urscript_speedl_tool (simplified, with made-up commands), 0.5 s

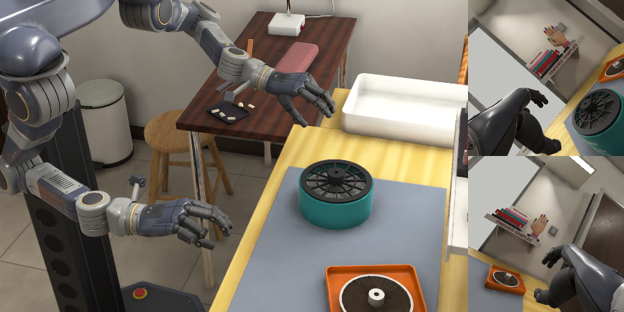R -77 791 884, 80 58 -16, 53 -81 -26, 50, tips 14 14 124, 24 79 126, 6 79 125, -10 40 66, -21 39 60. L 146 780 1270, 62 75 -22, -59 63 50, 75, tips 15 -2 125, 23 -92 126, 6 -92 125, -10 -40 66, -22 -39 59. Base. Camera 972, -3 57 82, 100 6 0

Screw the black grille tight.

right: speedl(in_tool([0.000, 0.000, -0.001, 0.00, 0.00, 0.00]), a=5)
right: rq_move(123)
right: set_thumb([0.000, 0.000, 0.000])
right: set_index([0.000, 0.000, 0.000])
right: set_middle([0.000, 0.000, 0.000])
right: set_ring([0.000, 0.000, 0.000])
right: set_little([0.000, 0.000, 0.000])
left: speedl(in_tool([-0.033, 0.023, -0.037, 0.32, -0.09, 0.00]), a=5)
left: rq_move(55)
left: set_thumb([0.000, 0.000, 0.000])
left: set_index([0.000, 0.000, 0.000])
left: set_middle([0.000, 0.000, 0.000])
left: set_ring([0.000, 0.000, 0.000])
left: set_little([0.000, 0.000, 0.000])
set_base([0.000, 0.000, 0.000])
